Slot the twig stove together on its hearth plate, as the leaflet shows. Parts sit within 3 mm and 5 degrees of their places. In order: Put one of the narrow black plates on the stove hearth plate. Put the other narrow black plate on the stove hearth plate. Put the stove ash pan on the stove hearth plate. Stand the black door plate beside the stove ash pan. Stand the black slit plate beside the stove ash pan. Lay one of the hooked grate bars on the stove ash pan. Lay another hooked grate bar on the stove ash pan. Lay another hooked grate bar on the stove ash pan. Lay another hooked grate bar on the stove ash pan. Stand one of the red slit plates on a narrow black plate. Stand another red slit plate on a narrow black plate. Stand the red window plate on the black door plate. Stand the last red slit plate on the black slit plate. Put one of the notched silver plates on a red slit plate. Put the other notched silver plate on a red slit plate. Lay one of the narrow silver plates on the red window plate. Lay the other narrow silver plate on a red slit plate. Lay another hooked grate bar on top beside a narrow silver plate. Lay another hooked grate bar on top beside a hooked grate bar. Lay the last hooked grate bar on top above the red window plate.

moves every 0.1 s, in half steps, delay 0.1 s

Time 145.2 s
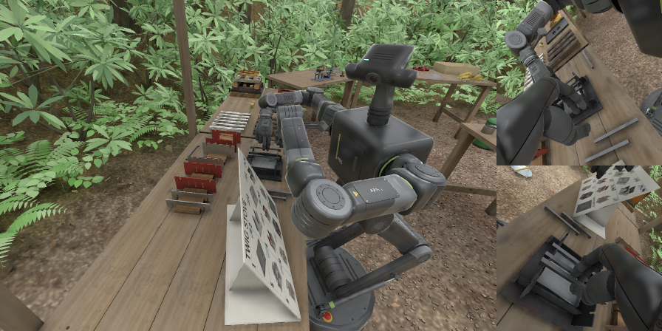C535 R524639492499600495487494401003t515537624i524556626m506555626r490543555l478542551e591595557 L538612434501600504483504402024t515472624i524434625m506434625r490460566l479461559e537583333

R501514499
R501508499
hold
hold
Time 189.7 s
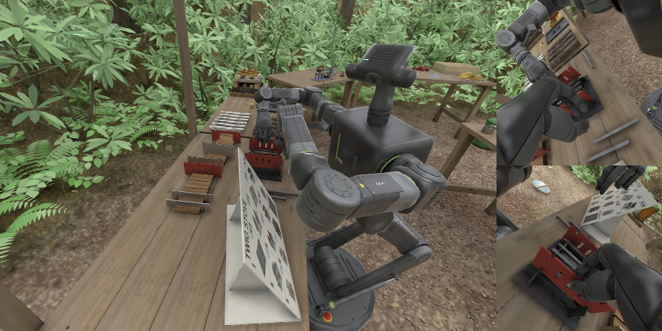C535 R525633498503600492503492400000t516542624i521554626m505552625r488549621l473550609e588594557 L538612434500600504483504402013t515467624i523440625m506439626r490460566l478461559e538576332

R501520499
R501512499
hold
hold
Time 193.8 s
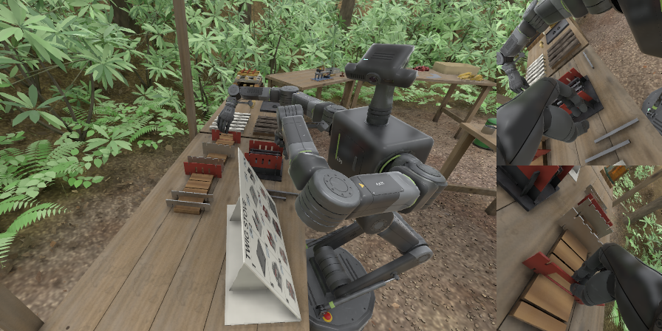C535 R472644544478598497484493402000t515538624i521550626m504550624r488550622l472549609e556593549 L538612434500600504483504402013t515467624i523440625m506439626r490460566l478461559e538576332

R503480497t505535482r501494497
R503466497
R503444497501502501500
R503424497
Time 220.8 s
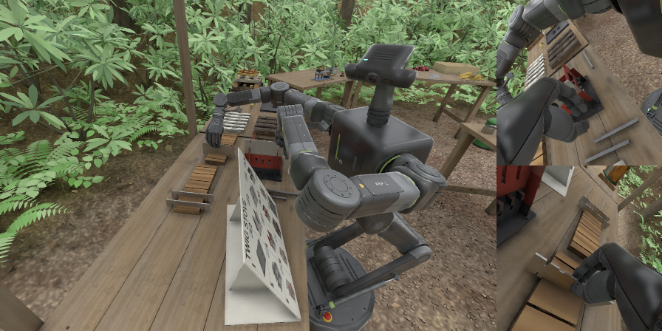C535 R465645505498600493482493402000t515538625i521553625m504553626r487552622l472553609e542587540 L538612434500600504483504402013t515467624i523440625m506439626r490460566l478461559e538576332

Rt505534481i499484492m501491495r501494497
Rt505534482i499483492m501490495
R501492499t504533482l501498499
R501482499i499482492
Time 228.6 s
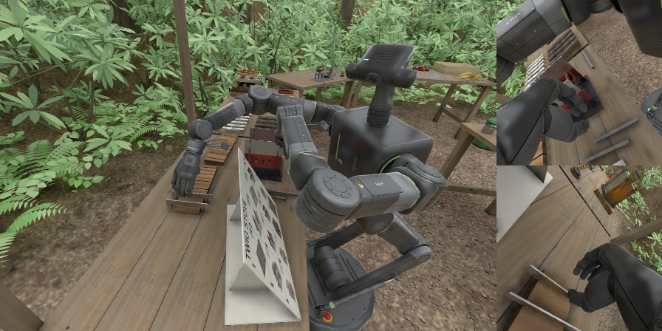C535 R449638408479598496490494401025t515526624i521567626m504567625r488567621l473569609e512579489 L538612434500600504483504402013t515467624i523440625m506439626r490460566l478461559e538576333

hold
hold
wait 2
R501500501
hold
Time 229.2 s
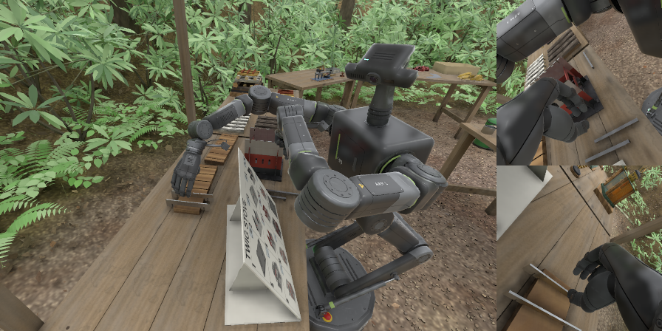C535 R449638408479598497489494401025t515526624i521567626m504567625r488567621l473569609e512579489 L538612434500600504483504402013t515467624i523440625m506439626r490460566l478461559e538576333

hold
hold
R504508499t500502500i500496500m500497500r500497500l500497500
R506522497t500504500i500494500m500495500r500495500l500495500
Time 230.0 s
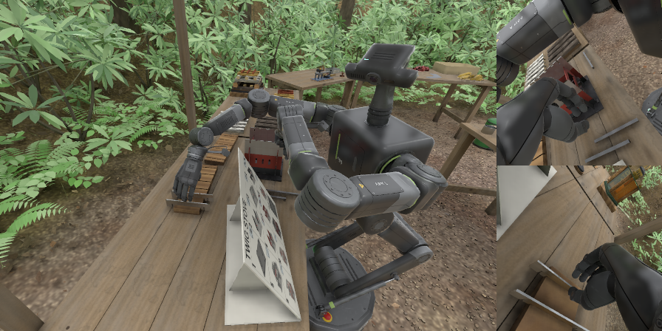C535 R449646408479598497489494401014t515531624i521559625m504561625r488561622l473563609e512583489 L538612434500600504483504402013t515467624i523440625m506439626r490460566l478461559e538576333

R501536499t500503500i500495500m500495500r500495500l500494500e496520493
R501522499t499504500i500494500m500495500r500495500l500494500e499514496
R501508499m500495500r500495500l500494500e500508497
Rt500504500i500500499m500495499r500495500e500504497
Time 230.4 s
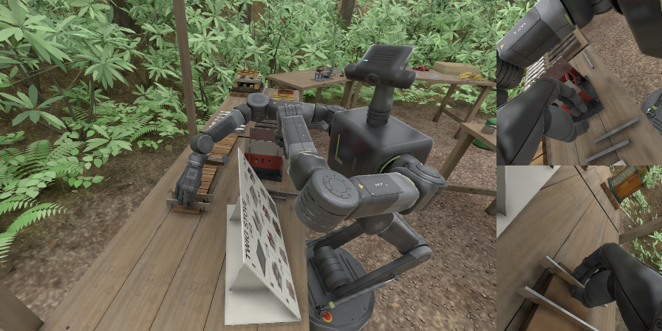C535 R449652408479598496489494401004t515535624i521554626m504554626r488555622l473556610e511587488 L538612434500600504483504402013t515467624i523440625m506439626r490460566l478461559e538576333

Rt500504500m500499500
Rt500504500
Rt501505498i499495499m500497499l500496500
Rt502518492i499487496m501493496r501496498
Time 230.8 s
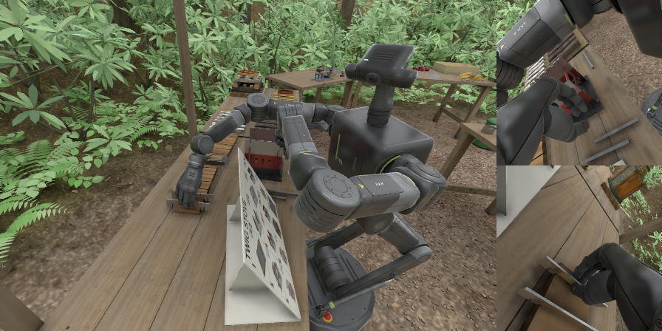C535 R449653408479598497490494401001t515538625i521554625m504553626r487552622l473553610e511587488 L539612434500600504483504402013t515467624i523440625m506439626r490460566l478461559e538576333

R503496500t504530485i498481492m501489494r501494497
R501492501t504532483i498481491m501489494
R501482501t504532483
R501468501
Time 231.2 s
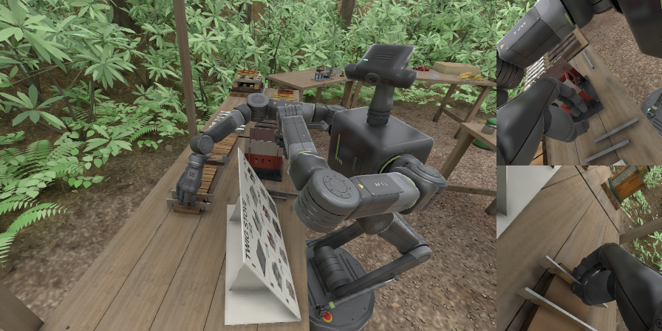C535 R449652408479598497490494401000t516539623i523551625m504552625r488551621l473549610e511587488 L538612434500600504483504402013t515467624i523440625m506439626r490460566l478461559e538576333

R503444500i496481491
R503424500e504460502
R501416499e507454499
R501426499i497479489
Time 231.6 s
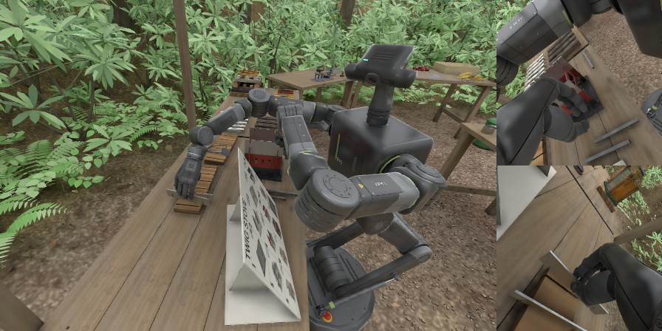C535 R449642409479598496489494401000t516540623i521553626m504551625r488550621l473549610e512582489 L538612434500600504483504402013t515467624i523440625m506439626r490460566l478461559e538576333

R503450497
hold
hold
hold
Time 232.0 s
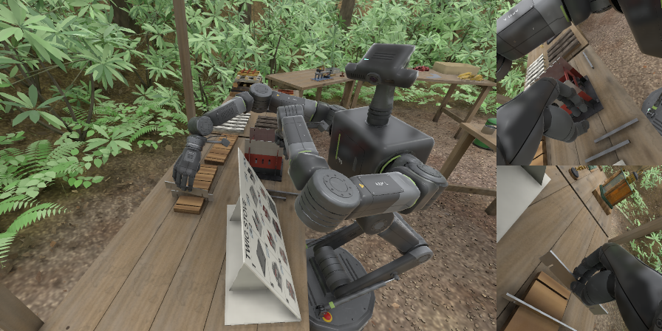C535 R449634408479598497489494401000t516540623i522552626m504551625r488550621l473549610e513577489 L538612434500600504483504402013t515467624i523440625m506439626r490460566l478461559e538576333

hold
R522476515500490500500
R542454535499478501500
R568436557499464501500
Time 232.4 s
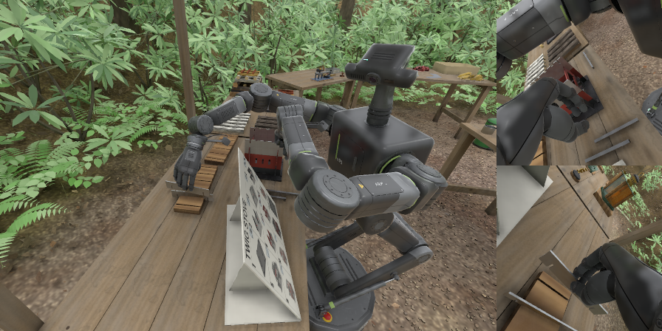C535 R451632410479598496493494400000t516540623i522552626m504551625r488550621l473549610e513577490 L538612434500600504483504402013t515467624i523440625m506439626r490460566l478461559e538576333

R583436571497456500500e528488585
R595436578499450499500t502530484i497478489r500498499e534488585
R598440581499448499500e536494581
R599442580499446499500e537496574
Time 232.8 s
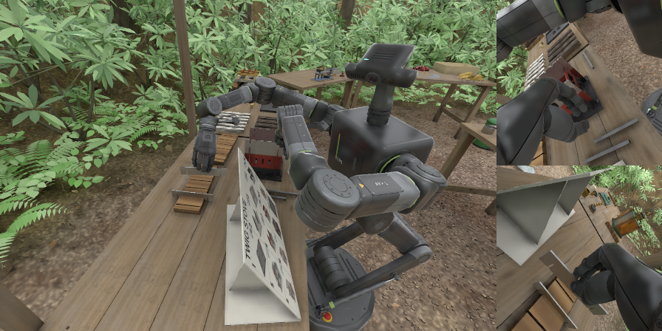C535 R469619425481597488526493404000t516540623i521553626m504551625r487549621l473549610e520573510 L538612434500600504483504402013t515467624i523440625m506439626r490460566l478461559e538576332

R598448581500448497500e536504567
R598444581499446499500e538496563
R601448584500446497500e541498557
R601450581499446496500e539502551
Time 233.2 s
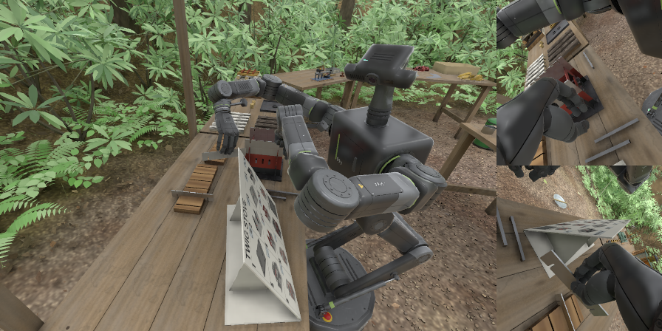C535 R485611439486597482553492416000t516540623i520553626m504551625r487549621l473549610e526574520 L538612434500600504483504402013t515467624i523440625m506439626r490460566l478461559e538576332

R601454581499446496500e536506546
R601456581500444497500e536506543
R602460583500444497500e540500542
R603462584500444497500e542500540
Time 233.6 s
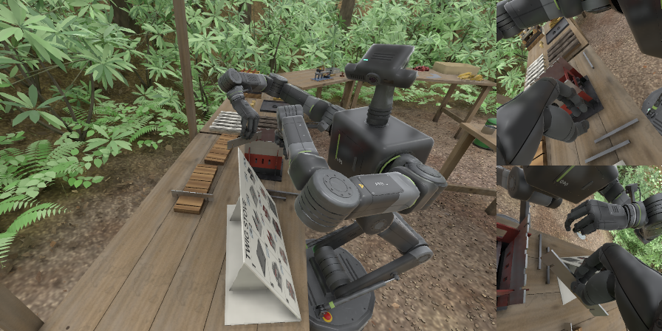C535 R503603455494597478579491440000t516540623i520553626m504551625r487549621l473549610e534574530 L538612434500600504483504402013t515467624i523440625m506439626r490460566l478461559e538576332

R603468584502444496500t502530485i499477488m500491495
R603474584502442496500
R601482581502444496500
R582496566500454497500
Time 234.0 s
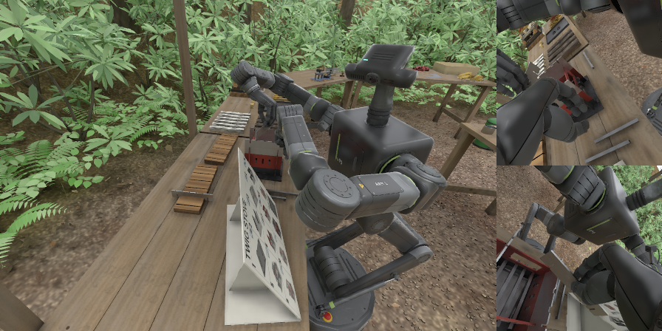C535 R523597471504597477595490472000t515540623i521553626m502551625r487550621l473549610e542575538 L538612434500600504483504402013t515467624i523440625m506439626r490460566l478461559e538576332

R564508550500466497500e533510524
R551516538500472497500e537488520
R544520530500478497500e544470519
R530536521501484499500e536480516
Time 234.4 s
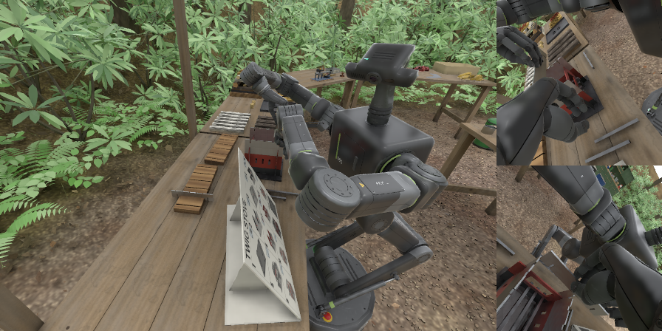C535 R535599481510597479599488495000t515540623i521553626m502551625r487550621l473549610e550577544 L538612434500600504483504402013t515467624i523440625m506439626r490460566l478461559e538576332

R518542511501492499500e521498511
R507532505
R503510500
hold
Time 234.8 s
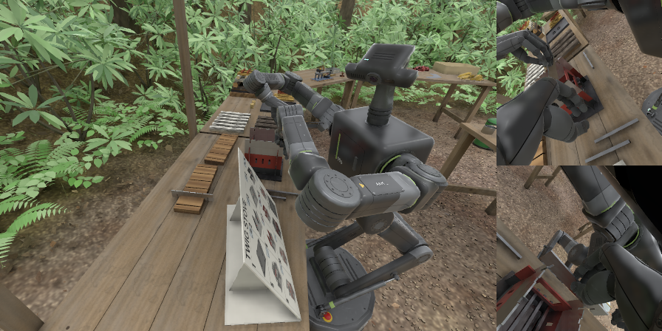C535 R538606484512597480599488500000t515540623i521553626m502551625r487550621l473549610e555575546 L538612434500600504483504402013t515467624i523440625m506439626r490460566l478461559e538576332

hold
hold
Rt501530485i498476488r501499500
R503496497
hold
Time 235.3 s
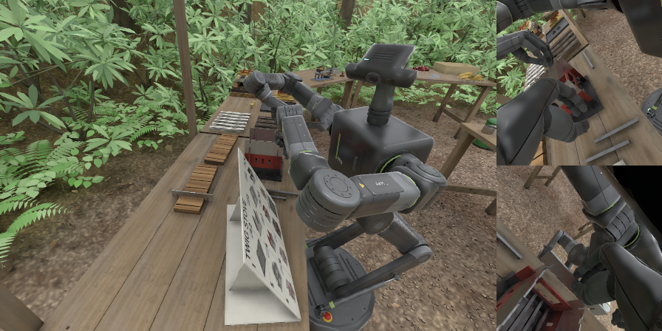C535 R538606483512597480599488500000t515540623i521552626m502551625r488550621l473549610e555575546 L538612434500600504483504402013t515467624i523440625m506439626r490460566l478461559e538576332

hold
hold
R503500497500504500500
R503504494500506500500
R504506496500506500500
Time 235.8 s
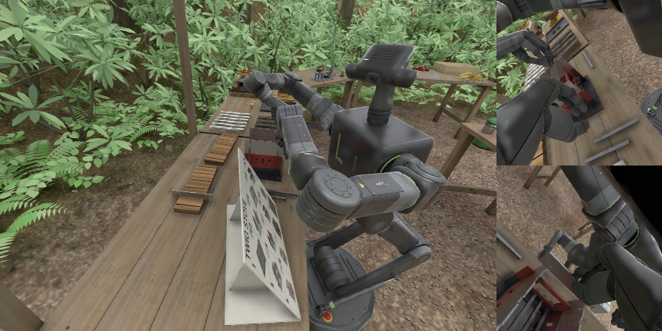C535 R538606483512597480599488499000t515540623i521552626m502551625r488551622l473549610e555575546 L538612434500600504483504402013t515467624i523440625m506439626r490460566l478461559e538576332

R503506497
R501512499
R501518499
R501522499
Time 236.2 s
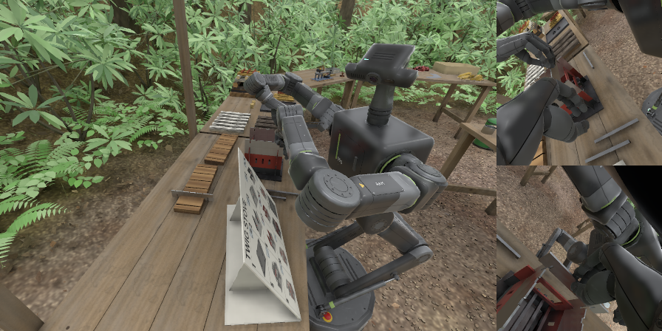C535 R538608483512597479599487497000t515540623i521552626m502551625r488551622l473549610e555576547 L538612434500600504483504402013t515467624i523440625m506439626r490460566l478461559e538576332

R504522499
R504522499
R501522499
R501522499
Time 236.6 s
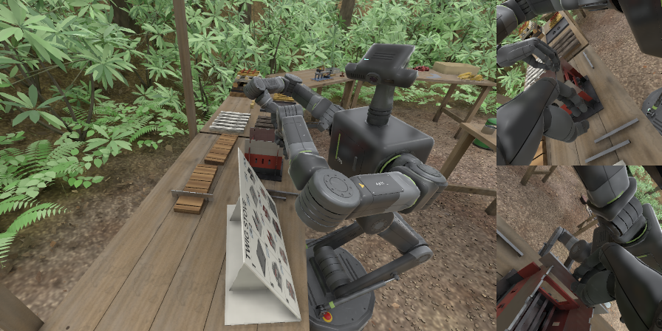C535 R538613483512597479599487497000t515540623i521552626m502551625r488550621l473549610e556578547 L538612434500600504483504402013t515467624i523440625m506439626r490460566l478461559e538576332

R501520499
R503512497
hold
Rt501530485i498476487
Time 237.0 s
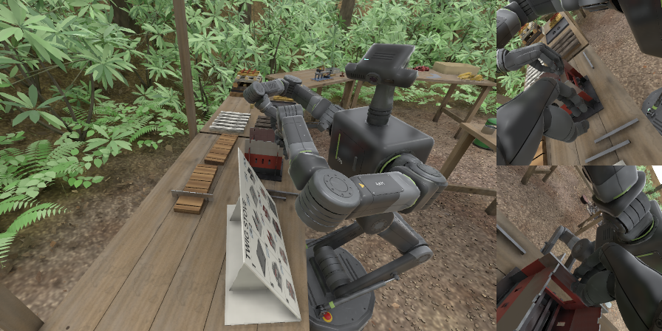C535 R538617483512597479599487497000t515540623i521552626m502551625r488551622l473549610e556580548 L538612434500600504483504402013t515467624i523440625m506439626r490460566l478461559e538576332

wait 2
Rt500516494i499487495m501495498r500499500
Rt501500500i501500500m500499500r500499500
R501496499t500499500i501501500m500501500r500501500l500501500
R500492497t500499500i501502500m500502500r500502500l500502500
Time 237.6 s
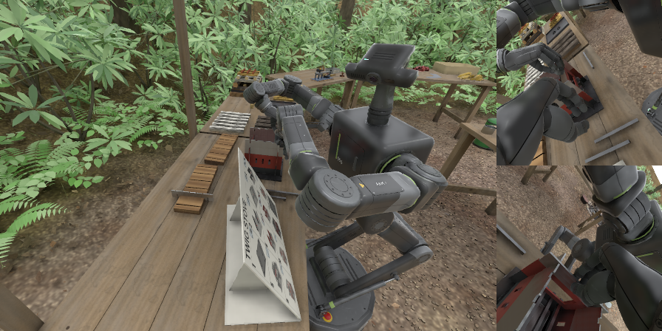C535 R538617483512597479599487497000t515538624i521553626m502551625r488551622l473549610e556579548 L538612434500600504483504402013t515467624i523440625m506439626r490460566l478461559e538576332

R499464496500502500500t500499499m500503499r500503500l500503500
R491438490501506501500t500498499i500502499m500503499r500503500l500504500e493470490
R458438465504524502500t500492500i500513500m499510500r499513501l500511500
R421460439507544502500t500489501i500513500m501512501r500510500l499515500
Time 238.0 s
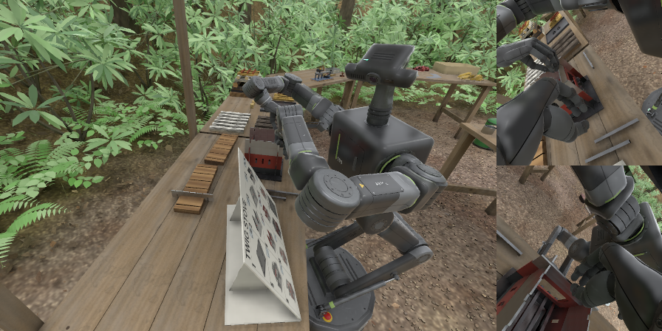C535 R537610482511597479599488494004t515536623i521555625m502555624r488554622l473553609e555577547 L538612434500600504483504402013t515467624i523440625m506439626r490460566l478461559e538576332

R393486421507558499500t500492501m501509500l500513500
R388504418507562499500i500503500m502505501r500505499l500509500e443472452
R388516418508562500500m501502500e445472448
R388522418508562500500
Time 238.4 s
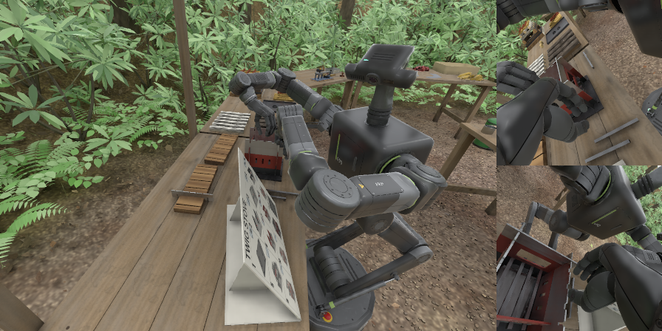C535 R517608468504598482590488458024t515527624i521567626m503566625r488565622l473568610e545570538 L538612434500600504483504402013t515467624i523440625m506439626r490460566l478461559e538576332

R388526418508562500500e442498445
R388530418507562499500r500501500e442512445
R389532419506562497500e445520445
R389536419506562497500e441530440
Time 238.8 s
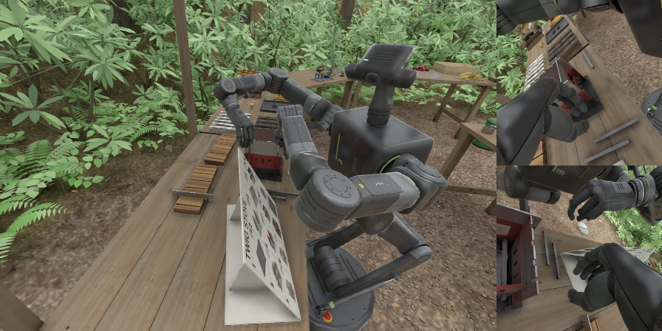C535 R495613452499599487566491425025t515527624i521567626m504567625r487567621l473569610e534568527 L538612434500600504483504402013t515467624i523440625m506439626r490460566l478461559e538576332

R392538420506560497500e447530435
R392542420504560496500e448522428
R392548420504560496500e453516421
R393552424504558496500e456524419
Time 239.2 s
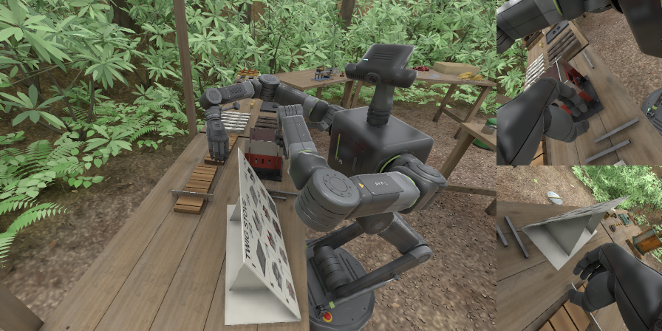C535 R473621437499600491531492405025t515527624i521567626m504567625r487568621l473569610e523573515 L538612434500600504483504402013t515467624i523440625m506439626r490460566l478461559e538576332

R400556429503554497500e459536419
R407562433502552496500
R430560450500540497500
R456556467501526499500
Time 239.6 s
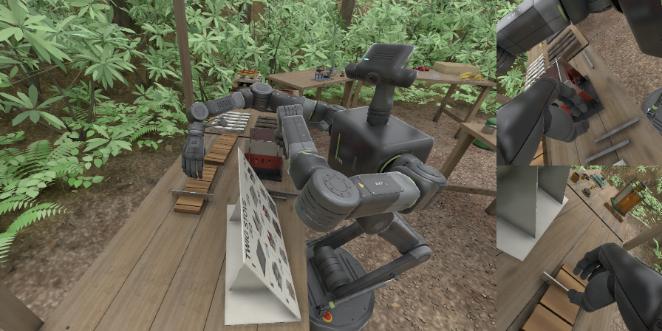C535 R454632424500600494496494400025t515527624i521567626m504567625r487568621l473569610e515578499 L538612434500600504483504402013t515467624i523440625m506439626r490460566l478461559e538576333

R479536486
R495514494501504501500
hold
hold
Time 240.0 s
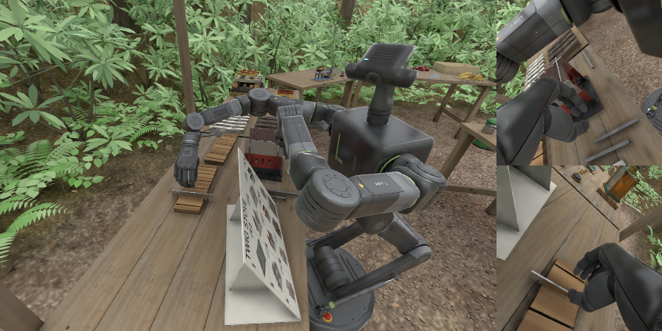C535 R450638421500600495488495401025t515527624i521567626m504567625r487568621l473569610e513583492 L538612434500600504483504402013t515467624i523440625m506439626r490460566l478461559e538576333

hold
R501510501499502501500t500504500i500494499m500495500r500495500l500495500
R501522504
R503538503t500504500i500494500m500495500r500495500l500495500
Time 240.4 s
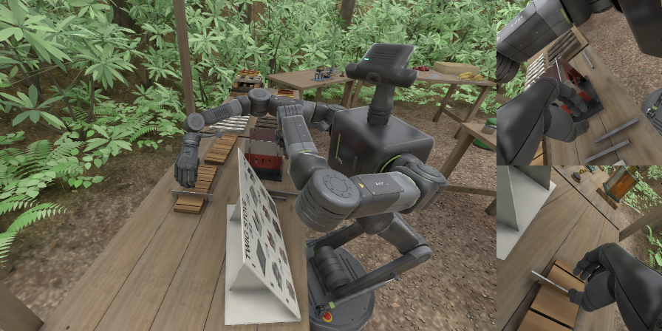C535 R450639421499600494488494401021t515529624i521564625m504564625r487565622l473567610e513583493 L538612434500600504483504402013t515467624i523440625m506439626r490460566l478461559e538576332

R503546500t500504500i500496500m500495500r500495500l500494500
R503554500i500496500m500495500r500495500l500494500
R503550500t500503500i500495500m500495500r500495500l500494500e497522494
R503538500t500504500i500496500m500495500r500495500l500494500e497516494
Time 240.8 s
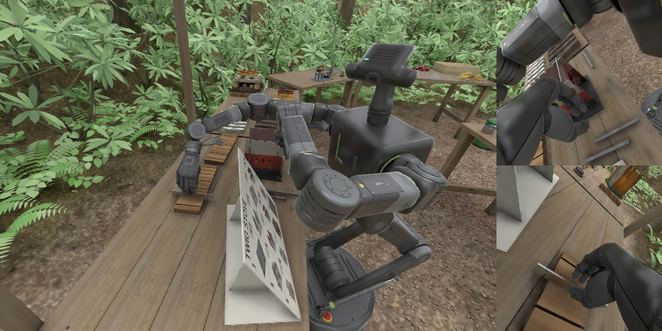C535 R450649422500600494487494401010t515533624i521559625m504558625r487559622l473560610e512588493 L538612434500600504483504402013t515467624i523440625m506439626r490460566l478461559e538576333

R503524500t500504500i500495500m500495500r500495500l500494500
R501510499t500504500i500495500m500495500r500495500
Rt500504500i500495500m500499500r500496500
Rt500504500
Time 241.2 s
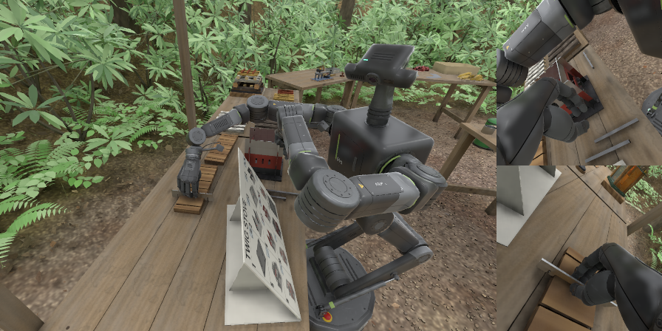C535 R450653421499600494487494401001t515537624i521553626m503553626r487553622l473553610e512590492 L538612434500600504483504402013t515467624i523440625m506439626r490460566l478461559e538576333

Rt501507497i499496498m501497498l500496500
Rt502520492i499489495m501493497r501496498
Rt504531484i498483491m501490495r501494497
R503496500t504533482i498482491m501490495l501497499
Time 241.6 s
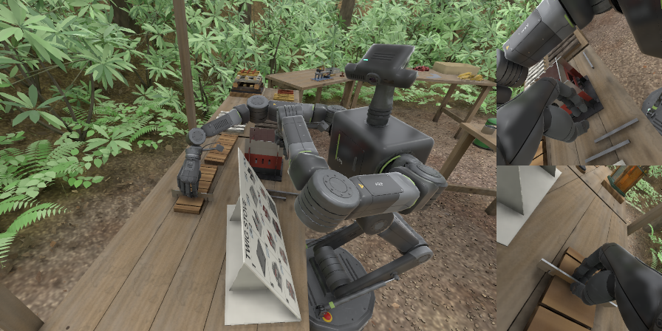C535 R450653421499600494488494401000t515539624i521552625m504552625r487552622l473550610e512590492 L538612434500600504483504402013t515467624i523440625m506439626r490460566l478461559e538576333

R503492500t504534482i497482491
R503482500l500498499
R503468500
R501444499t504533483
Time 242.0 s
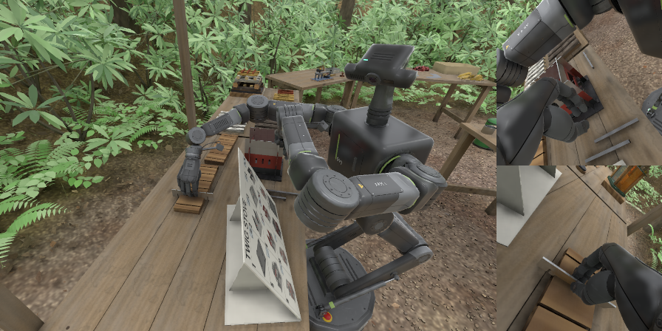C535 R450651422499600494488494401000t515540624i521552625m505552625r487551621l473548609e512589493 L538612434500600504483504402013t515467624i523440625m506439626r490460566l478461559e538576333

R503422497
R503414497
R504424499t504531483i498479490r501497499e504462499
R503454500e503476497
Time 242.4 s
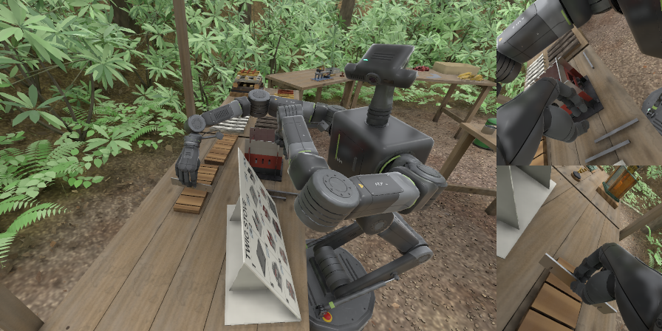C535 R450637421499600494487494401000t516541623i521553626m505552625r487550621l473548609e513583494 L539612434500600504483504402013t515467624i523440625m506439626r490460566l478461559e538576333

Re502488496
hold
R501496499t503530484i498477489m500490495
hold
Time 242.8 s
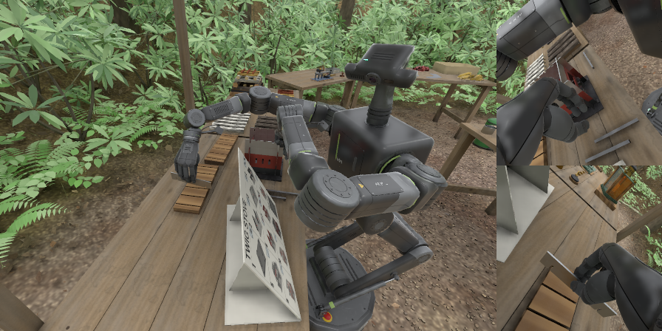C535 R450635422499600494487494401000t517541623i521554626m505552625r488549621l473548609e513581494 L538612434500600504483504402013t515467624i523440625m506439626r490460566l478461559e538576333

R508478500500504500500 L503482497
R517446504499512501500 L503454497
R526408508500522503500 L503434500
R535380512501530501500e535414541 L504434502e501480507
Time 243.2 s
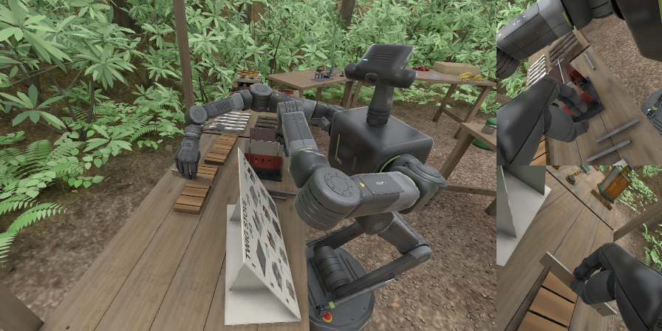C535 R452629422499600493483493402000t517541623i522553626m505551625r488550621l473548609e514578496 L538607434500600504483504402013t515467624i523440625m506439626r490460566l478461559e538575333

R540366512500532500500e542404535 L504454499e506478503
R540360512500534500500e547404528 L503476497e506484500
R539366510500534500500e547416522
R539368510500534500500e550416514 L501498499
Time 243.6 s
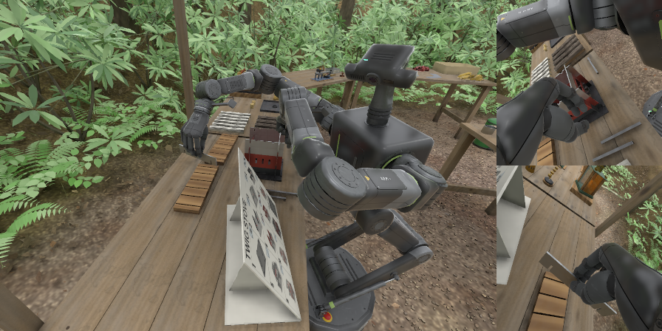C535 R459601425497600494459493409000t517541623i522553626m505551625r488550621l473548609e524557505 L539600434500600504483504402013t515467624i523440625m506439626r490460566l478461559e539570334

R536384510501530499500e546430507
R529408509501524499500e538444500 L501498499
R521438505501516499500
R511470501500508500500
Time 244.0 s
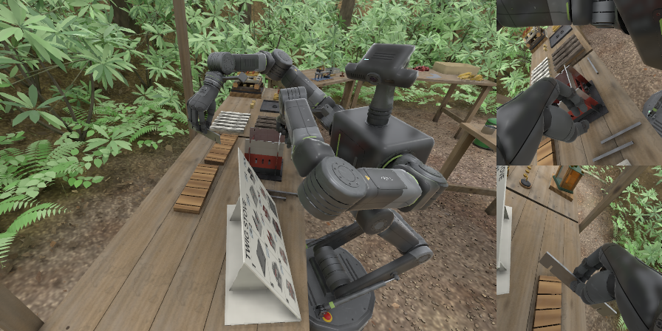C535 R465584427496600495445494417000t517541623i522553626m505551625r488550621l473548609e531547506 L539600434500600504483504402013t515467624i523440625m506439626r490460566l478461559e539570334

hold
hold
hold
hold
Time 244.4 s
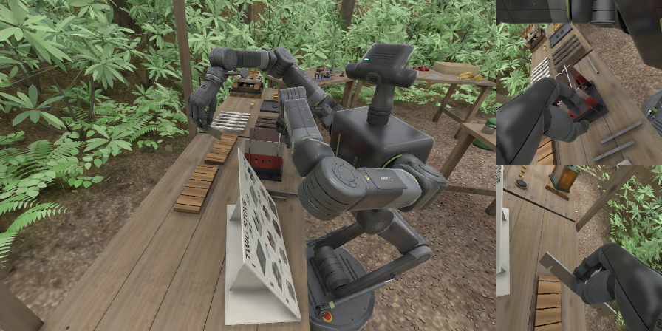C535 R465582427496600495443494418000t517541623i522553626m505551625r488550621l473548609e533545506 L538600434500600504483504402013t515467624i523440625m506439626r490460566l478461559e539570334

B497495499
B491487496
Rt501530484i497477488 B483477493
B476468489
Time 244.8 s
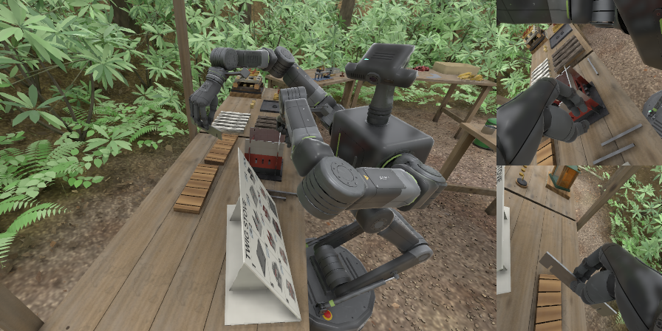C535 R466582430496600496443494418000t517541623i522553626m505551625r488550621l473548609e534545509 L540600436501600504482504402013t515467624i523440625m506439626r490460566l478461559e540570336

B471460487
R505496509 B466454485
B463449484
B459445482
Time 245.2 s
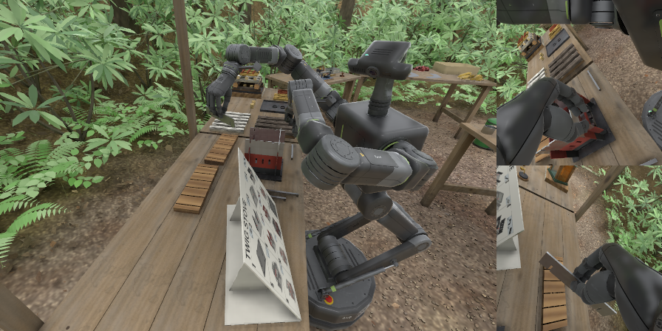C535 R477582456496600495440494420000t516541623i522553626m505551625r488550621l473548609e546545528 L550600459500600504478504402013t515467624i523440625m506439626r490460566l478461559e545569356

B459444482
B458444482
B460445483
B462449483
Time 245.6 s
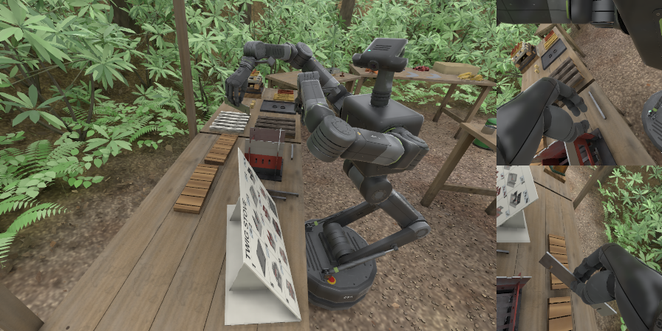C535 R492582488496600495436494424000t516541623i522553626m505551625r488550621l473548609e564545557 L565600488501600504474504404013t515467624i523440625m506439626r490460566l478461559e555570385

B466454485
B471460487
B478468490
B484477493
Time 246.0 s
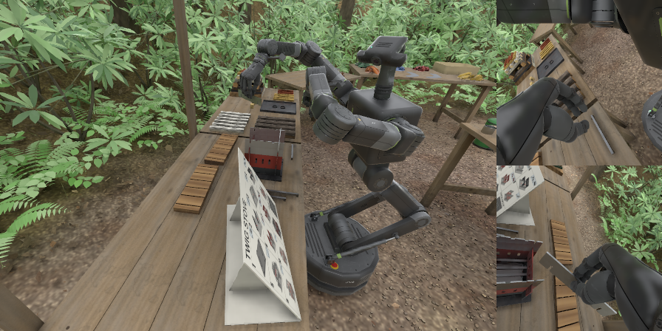C535 R505582514495600495433493426000t516541623i522553626m505551625r488550621l473548609e580545580 L578600511501600503470503405013t515467624i523440625m506439626r490460566l478461559e564570408

B490487496
hold
hold
hold
